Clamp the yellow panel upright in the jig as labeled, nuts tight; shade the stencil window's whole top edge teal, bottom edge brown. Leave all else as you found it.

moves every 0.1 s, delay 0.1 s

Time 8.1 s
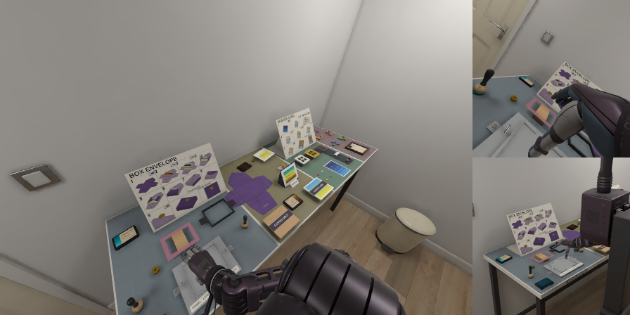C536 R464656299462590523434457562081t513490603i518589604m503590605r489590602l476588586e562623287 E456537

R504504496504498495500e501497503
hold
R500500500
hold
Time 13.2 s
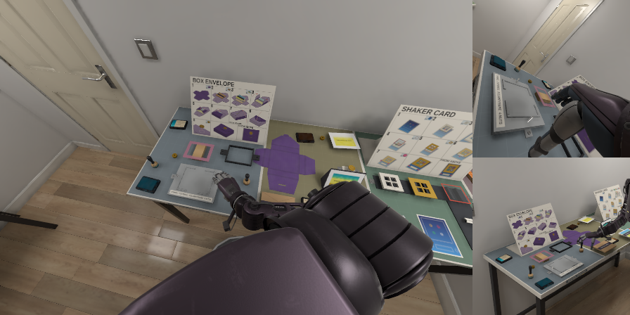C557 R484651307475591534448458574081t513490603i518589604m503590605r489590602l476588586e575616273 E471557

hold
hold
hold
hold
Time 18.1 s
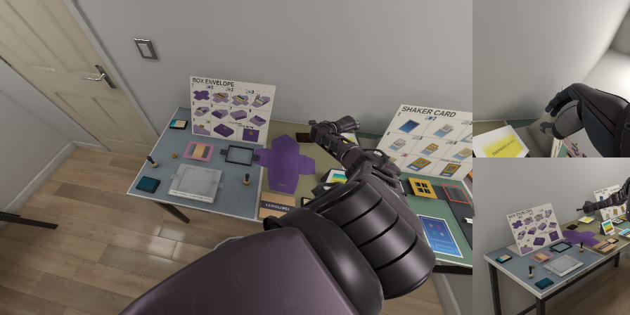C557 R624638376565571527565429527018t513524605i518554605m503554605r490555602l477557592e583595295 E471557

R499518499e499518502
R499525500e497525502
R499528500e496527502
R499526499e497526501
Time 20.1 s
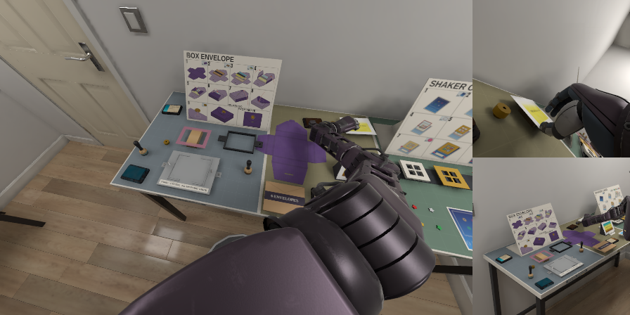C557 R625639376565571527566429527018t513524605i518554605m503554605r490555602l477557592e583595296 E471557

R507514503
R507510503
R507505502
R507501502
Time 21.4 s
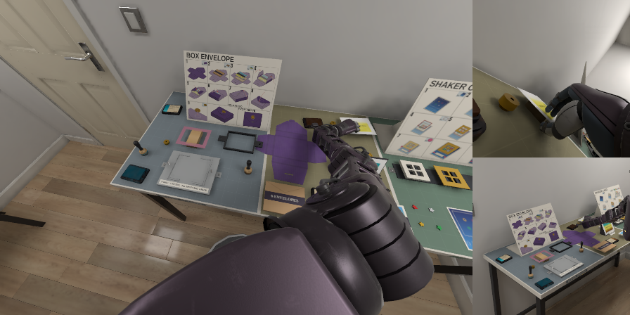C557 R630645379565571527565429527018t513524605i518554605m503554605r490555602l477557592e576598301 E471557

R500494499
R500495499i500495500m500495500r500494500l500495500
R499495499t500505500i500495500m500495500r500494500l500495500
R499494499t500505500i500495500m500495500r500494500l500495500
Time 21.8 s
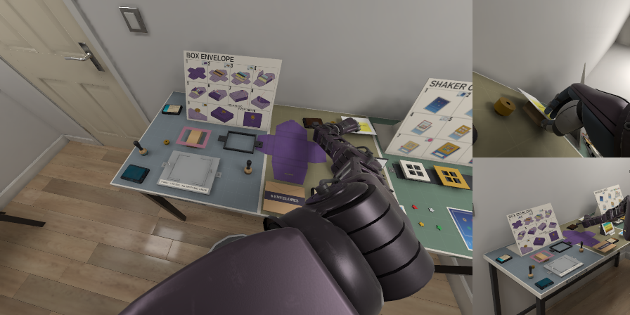C557 R631643379565571527565429527008t513529605i518550605m503550605r490549602l477552592e577597300 E471557

R500492499t500505500i500494500m500495500r500494500l500495500
R501491499t500502499i500498499m500498499r500495499l500494500
R501489500t500506498i500497499l500495500
R502487501t501508497i500497498
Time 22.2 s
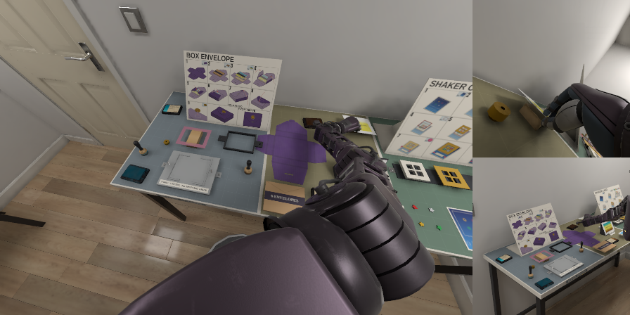C557 R631641379565571527565429527002t513531605i518546606m503546606r489542602l477546592e579596299 E471557

R503484501i500496499m500499500r500498500l500498500
R504480501
R504475501t500505499
R505470502t500504499i499495498
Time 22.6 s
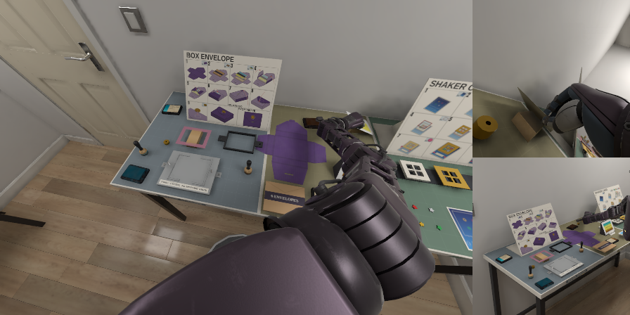C557 R632635379565571527565429527000t513534604i518546606m503545605r489541602l476542592e582593298 E471557

R507466502m500499499r501498499
R506462502t500505498i499495498l500499500
R503459501i500496499
R500462496501499500500e519466495
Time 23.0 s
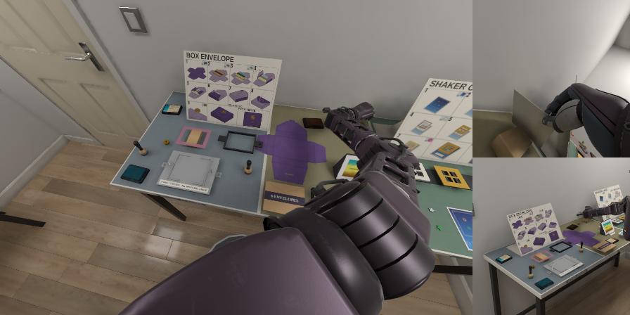C557 R635622380565571527565429527000t513534604i517545605m503544604r490540602l476542592e588586297 E471557

R499470490503497502500t500504499r500499499
R496477487505496503500e518443497
R488486488505494504500e505430510
R488492485504495504500e493428520
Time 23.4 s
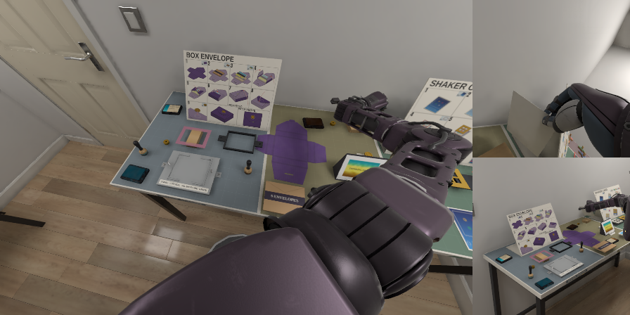C557 R635610378563571532566430526000t513534604i518545606m503544604r490540602l476541592e596569295 E471557

R492495480503496504500e489441516
R493496477504496504500e490457508
R491496473505495505500e492465503
R489496469506494505500
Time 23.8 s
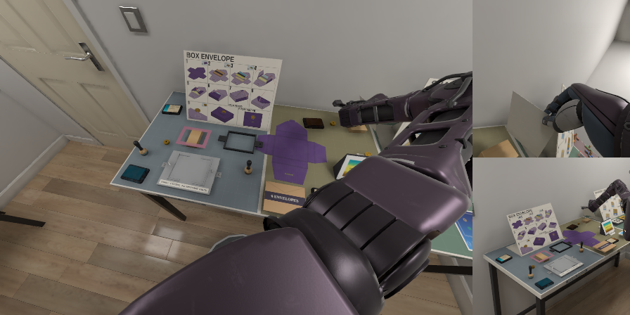C557 R631608372557572541567431527000t513534604i518545606m503544604r490540602l476541592e593544300 E472557

R488496468507494505500e498475493
R490498473506495505500e503486490
R494499485503497503500
hold
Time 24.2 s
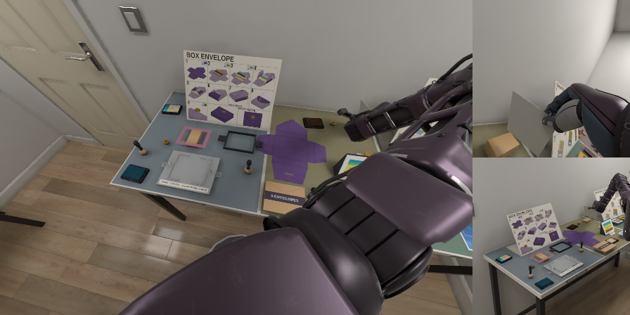C557 R626606361548571551570433527000t513534604i518545606m503544604r490540602l476541592e592534299 E471557

hold
R499500500500500500500
hold
hold
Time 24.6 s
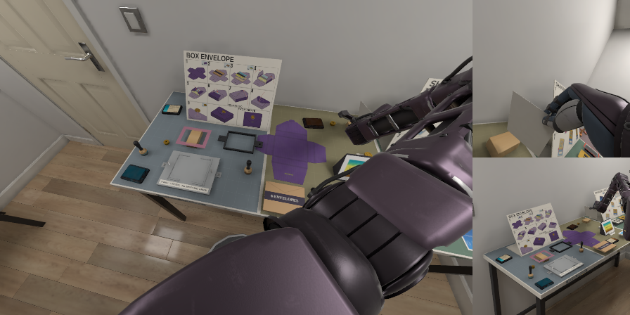C557 R626607359547571552570434527000t513534604i518545606m503544604r490540602l476541592e592533298 E471557

hold
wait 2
R498500500
R498500501
hold
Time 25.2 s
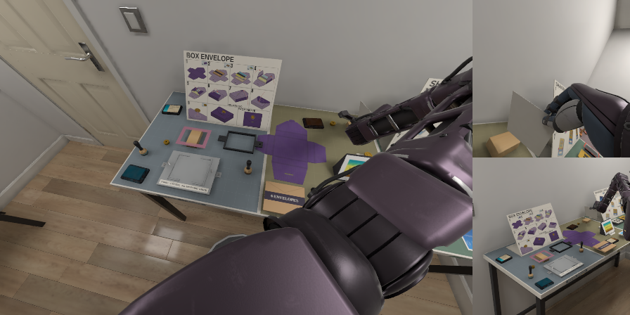C557 R626607359547571552570434527000t513534604i518545606m503544604r490540602l476541592e592533298 E471557

hold
hold
R499498499
R499493499e500495500
R499486500e501488500
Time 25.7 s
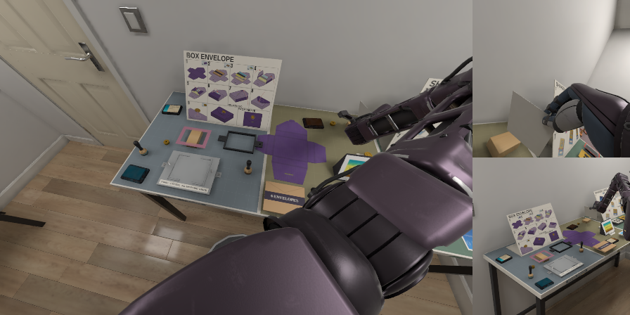C557 R626607360547571552570434527000t513534604i518545606m503544604r490540602l476541592e592533298 E471557

R499478500e501480500
R498472500e500475500
R498469499e499471499
R499472499e499474499
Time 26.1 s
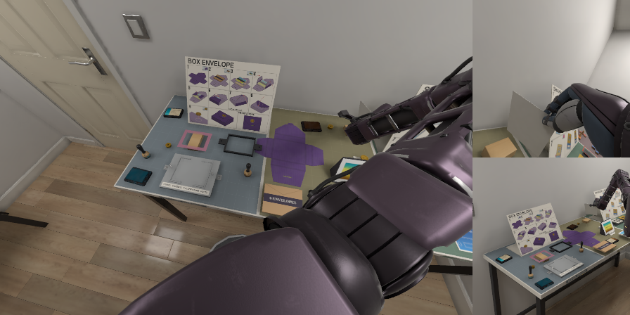C557 R626606360547571552570434527000t513534604i518545606m503544604r490540602l476541592e592533298 E471557

R499477499e500479500
R499480500e501481500
R499477500e501479500
R499476500e500478500
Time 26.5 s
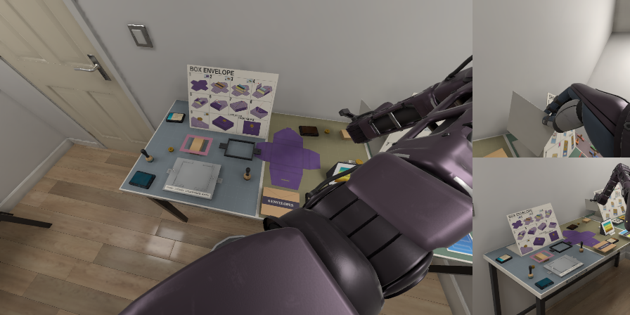C557 R626605360547571552570434527000t513534604i518545606m503544604r490540602l476541592e591532298 E471557

R499477499e500479500
R499479500e500481500
R499480500e501482500
R499483500e502484501
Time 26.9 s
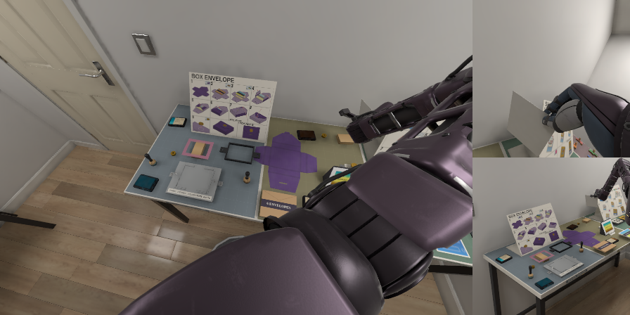C557 R626605360547571552570434527000t513534604i518545606m503544604r490540602l476541592e591532298 E471557

R499488499e502489501
hold
hold
hold
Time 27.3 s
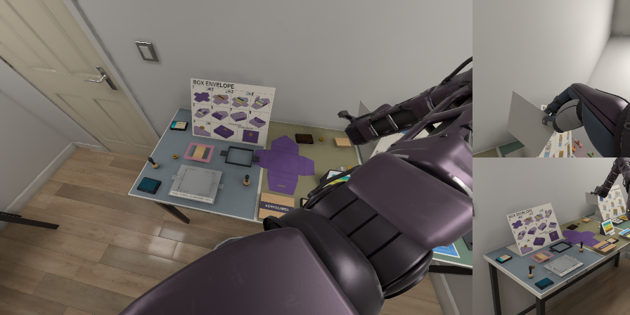C557 R626607360547571552570434527000t513534604i518545606m503544604r490540602l476541592e592534298 E471557

hold
hold
B500501500
Ri499495498 B502504499
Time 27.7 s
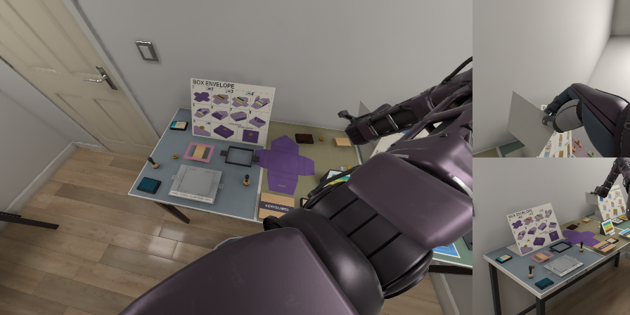C557 R626607360547571552570434527000t513534604i518545606m503544604r490540602l476541592e592533298 E471557

R498499500 B504509497
B507515495
R496498500 B510521494
B513526492
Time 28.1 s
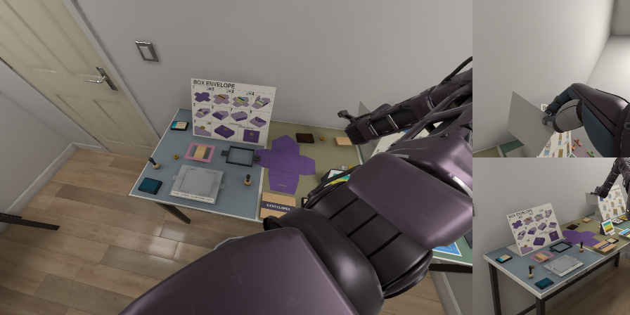C557 R625607360547571552570434527000t513534604i517544605m503544604r490540602l476541592e591533298 E471557

B515531490
B517536489
B520541488
B522545486
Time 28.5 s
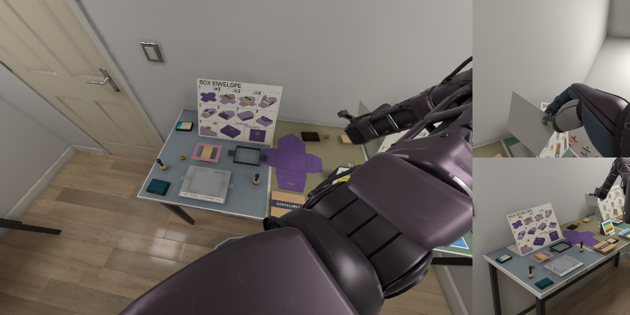C557 R625607360547571552570434527000t513534604i517544605m503544604r490540602l476541592e591533298 E471557

B524550484
B526553483
B528557483
B529560482
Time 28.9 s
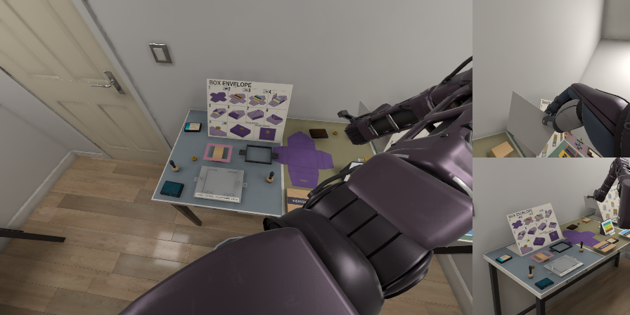C557 R625607360547571552570434527000t513534604i517544605m503544604r490540602l476541592e591533298 E471557

B530563481
B532565480
B533567479
B534569478
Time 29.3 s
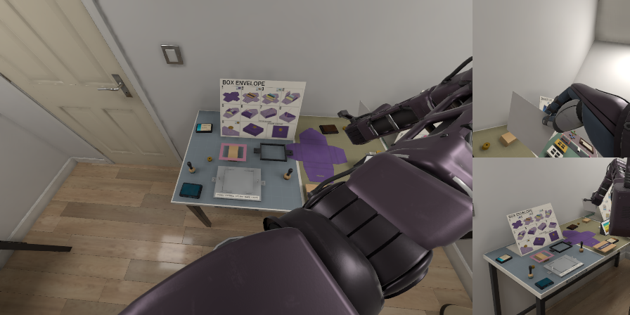C557 R625607360547571552570434527000t513534604i517544605m503544604r490540602l476541592e591533298 E471557

B535570478
B535570479
B535571478
B534570478
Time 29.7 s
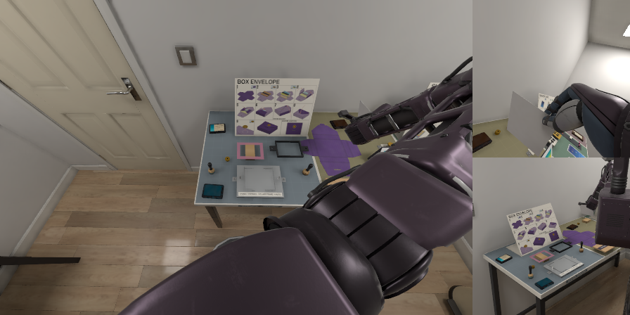C557 R625607360547571552570434527000t513534604i517544605m503544604r490540602l476541592e592533298 E471557

B534569478
B534568479
B533567480
B532565480
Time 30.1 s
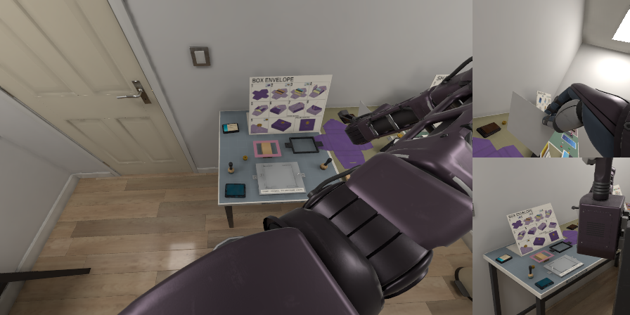C557 R626607360547571552570434527000t513534604i517544605m503544604r490540602l476541592e592533298 E471557

B531563481
B529559481
B527557482
B525552484
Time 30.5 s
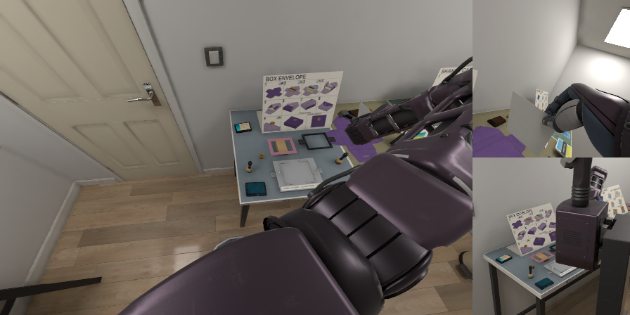C557 R626607360547571552570434527000t513534604i517544605m503544604r490540602l476541592e592533298 E472557

B524549485
B522544486
B519540487
B517535490
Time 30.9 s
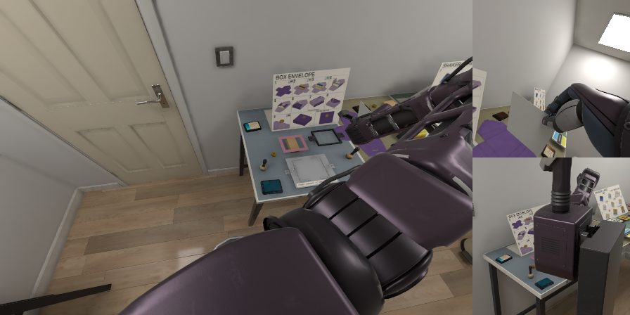C557 R626607360547571552570434527000t513534604i517544605m503544604r490540602l476541592e592533298 E471557

B515530491
B512525492
B509520494
B506514496
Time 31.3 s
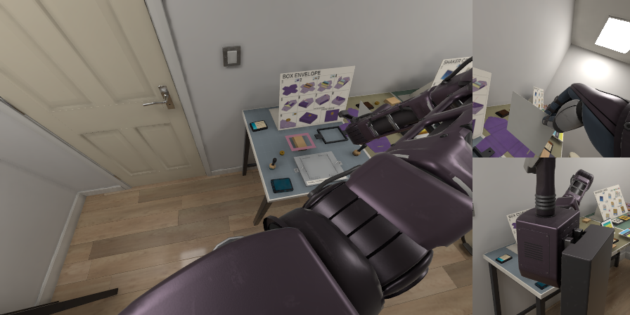C557 R626606360547571552570434527000t513534604i517544605m503544604r490540602l476541592e593534298 E472557

B504508498
hold
hold
hold
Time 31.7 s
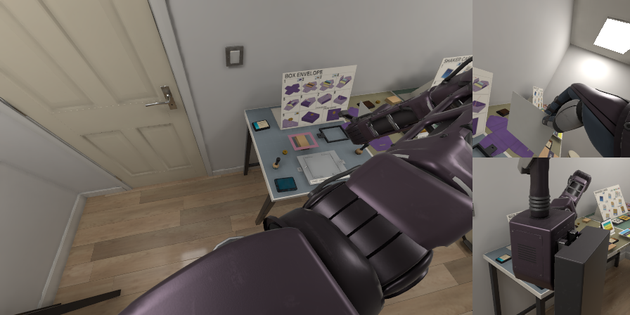C557 R626607360547571552570434527000t513534604i517544605m503544604r490540602l476541592e592534298 E472557

hold
hold
hold
hold
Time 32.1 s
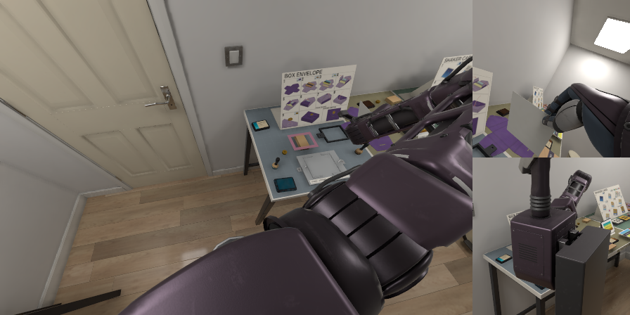C557 R625607360547571552570434527000t513534604i517544605m503544604r490540602l476541592e592533298 E471557

hold
hold
Re505504495
Re510508489
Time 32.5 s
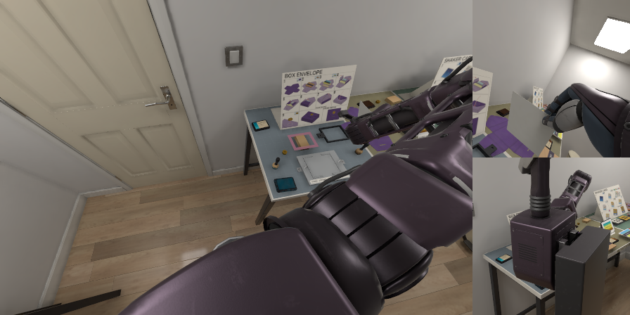C557 R626607360547571552570434527000t513534604i517544605m503544604r490540602l476541592e592533298 E471557

Rt499504499i500497499r500499500e513511485
Re513512484
Re511512486
R498499500e510512487
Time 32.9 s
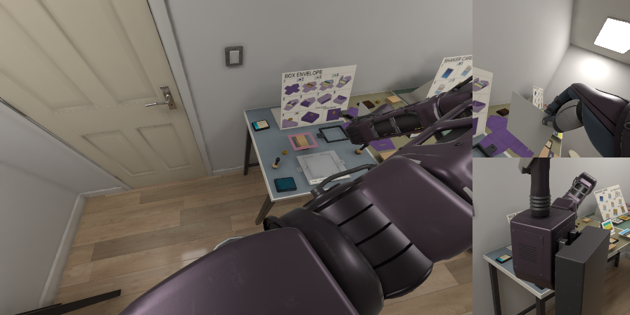C557 R626607360547571552570434527000t513534604i517545605m503544604r490540602l476541592e596537293 E471557

Re509512488
Re508512489
Re507513490
Re507512489
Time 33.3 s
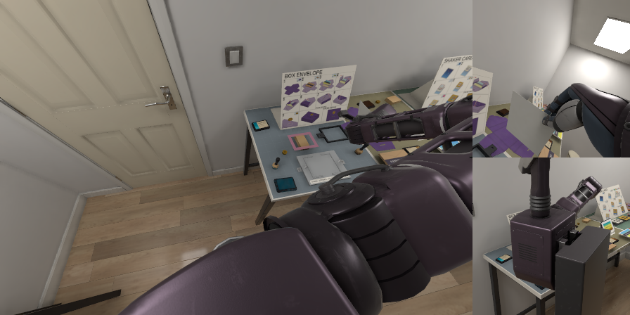C557 R625607360547571552570434527000t512534604i517545606m503544604r489540602l476541592e600541288 E471557

Re507512488
Re506513490
Re505512491
Re505511490
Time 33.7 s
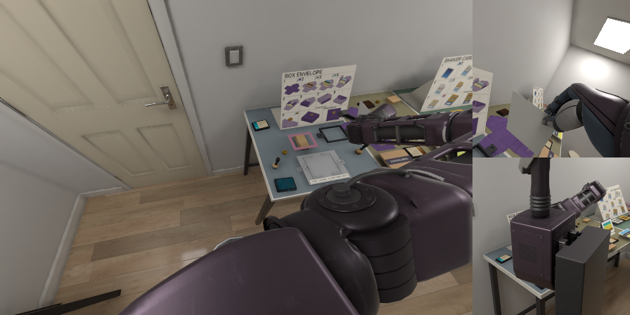C557 R625607360547571552570434527000t512534604i517545606m503544604r489540602l476541592e602545283 E471557

Re505513490
Re505513489
R499499500e504513491
Re504514491
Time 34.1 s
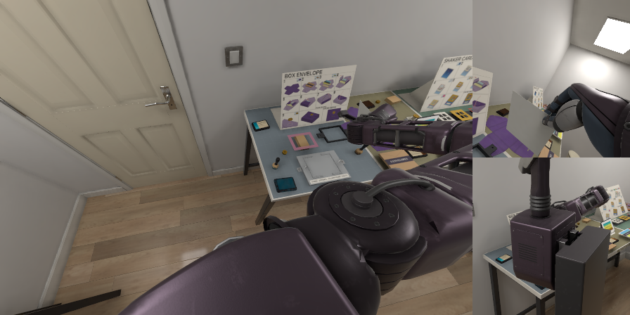C557 R626607360547571552570434527000t512534604i517545606m503544604r489540602l476541592e604550279 E471557

hold
hold
hold
hold
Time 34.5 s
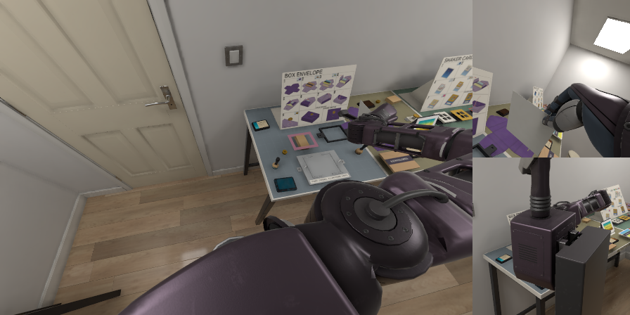C557 R626606360547571552570434527000t512534604i517545606m503544604r489540602l476541592e605553277 E471557

R499498500
hold
hold
hold
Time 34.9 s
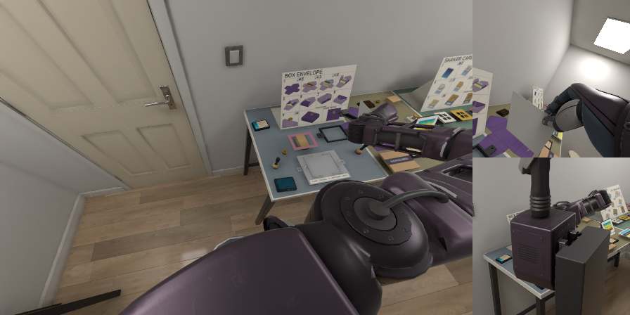C557 R626606360547571552570434527000t512534604i517545606m503544604r489540602l476541592e605553277 E471557

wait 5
R498498501
R496496504500499499500
R494493508500498499500e498497505
R492491512500496499500e497494507
R489489515500495500500e497493508
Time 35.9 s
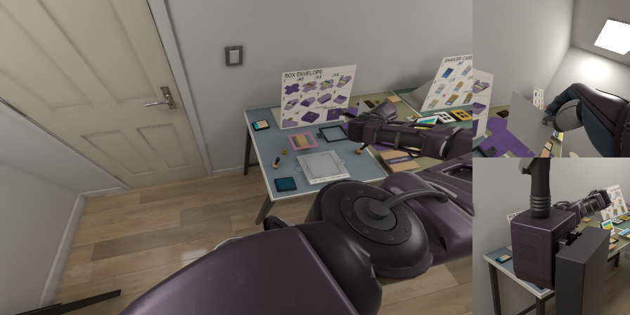C557 R625605361547571553569434528000t512534604i517545606m503544604r489540602l476541592e605553277 E471557

R486488519500494499500e496493510
R482487522500493499500e495494513
R478488524500492499500e494495515
R474490525500492499500e493497517
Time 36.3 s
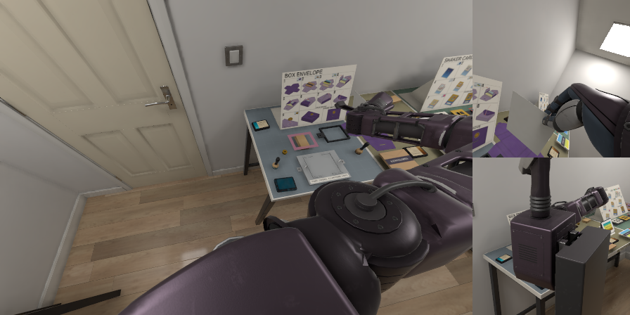C557 R620600368543571556566433533000t512534604i517545606m503544604r489540602l476541592e603550281 E471557

R471494526500491499500e491498520
R469498525501491499500e490500521
R468503523501491499500e490503519
R467507520500492499500e490509519
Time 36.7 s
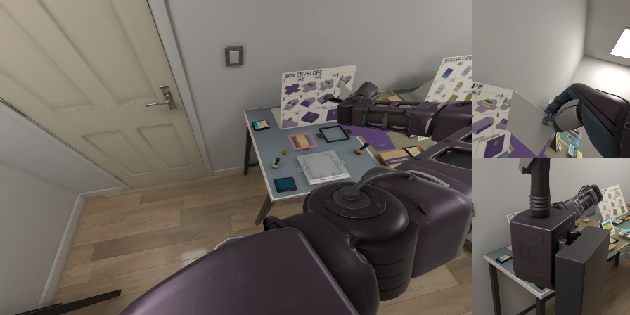C557 R610598379537570560561432541000t512534604i517545606m503544604r489540602l476541592e601549288 E471557

R469512517500492499500e491513517
R472515513500493499500
R476518509501494498500
R480521505501496498500
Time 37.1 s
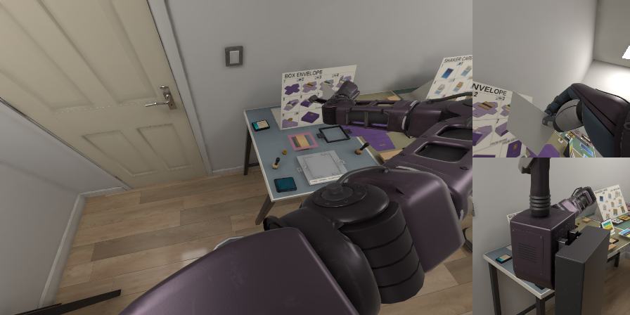C557 R598603386532570564556432547000t512534604i517545606m503544604r489540602l476541592e597554295 E471557

R485522502e494519507
R491523498500499499500e495518505
R498523494500500499500
R505522491500502499500e498513499
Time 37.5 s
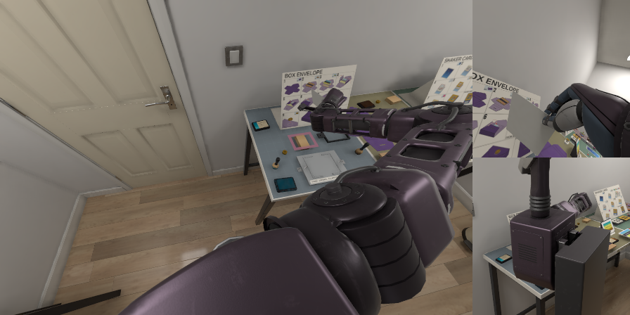C557 R592611387531569566553430548000t512534604i517545606m503544604r489540602l476541592e595561298 E471557

R511520488500503499500e501514495
R517519485500505499500e507535477
R523516483500506499500e509534472
R531513479500507498500e510528471
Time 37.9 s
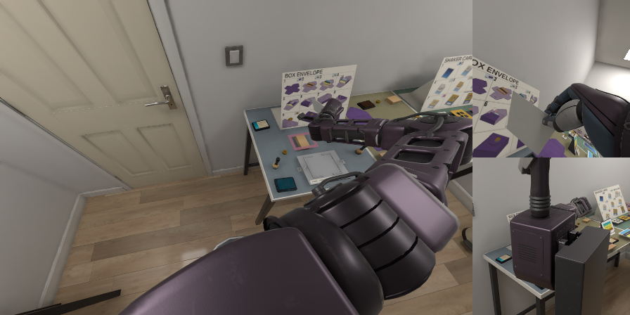C557 R594619384533569565553430547000t512534604i517545606m503544604r489540602l476541592e595567296 E471557

R535508478500507498500e509514476
R527504483501506499500e506506484
R522503485501506499500e505504487
R519501487500505499500e505503487
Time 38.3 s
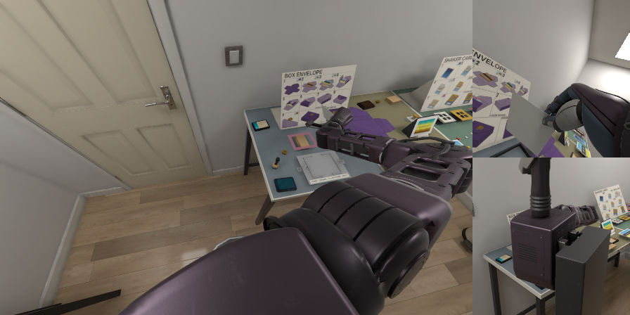C557 R606623377539568562556429543000t512534604i517545606m503544604r489540602l476541592e598574287 E471557

R516500489500504499500
R512499492
R508499494500502500500
R504499497500501500500
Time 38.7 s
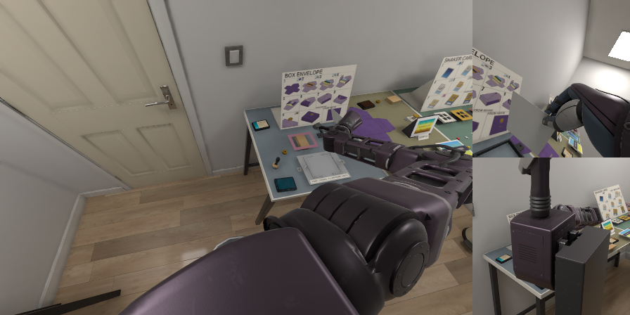C557 R613624372543568560558428539000t512534604i517545606m503544604r489540602l476541592e600575283 E471557

hold
hold
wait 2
R498500498
R498503495e500507494
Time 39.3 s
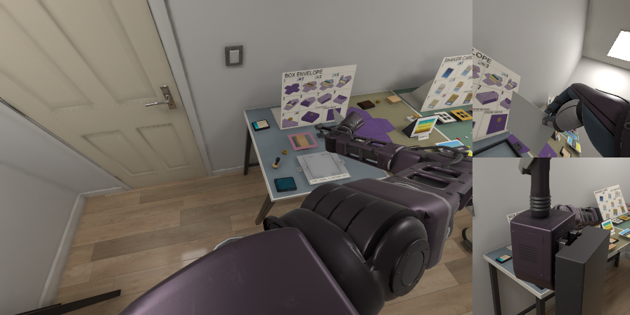C557 R615624372544568559558428539000t512534604i517545606m503544604r489540602l476541592e600575282 E471557

R497508489e500516486
R495513484500501501500t501504499r500498499e498526478
R492516478501502501500e495535471
R490519474501502501500e490542465
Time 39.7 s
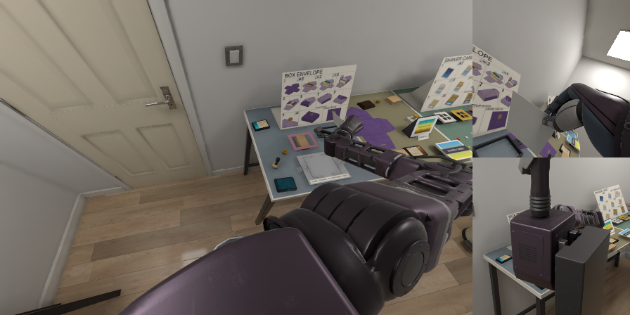C557 R614627368544568559558429539000t513534604i517545606m503544604r489540602l476541592e600580277 E471557

R488520471502503501500e484546461
R487519469502504500500e477548460
R485518468501506499500e471548461
R485515469501506498500e467544464
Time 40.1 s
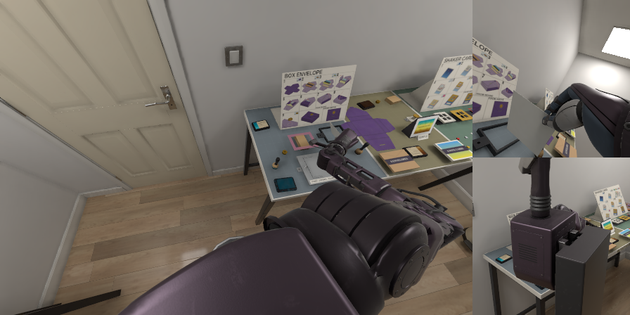C557 R610635357545567558561429535000t513534605i517545606m503544604r489539602l476541592e595598263 E471557

R486513471500507498500e464539468
R487511474500507498500e465532473
R489509478499506498500e469525479
R491506484499504498500e477516486
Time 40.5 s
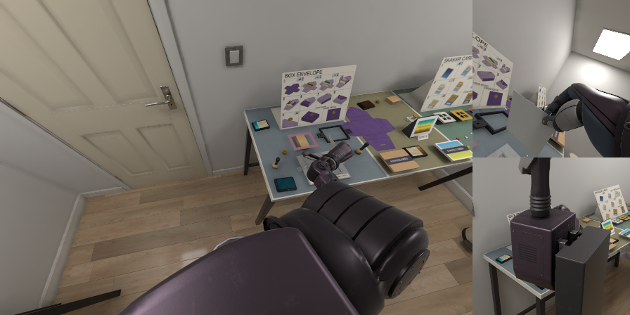C557 R605640346552566554563428529000t513534605i517545606m503544604r489539602l476541592e581613250 E471557

R495503490500503499500e486509492
hold
Rt499504498
hold
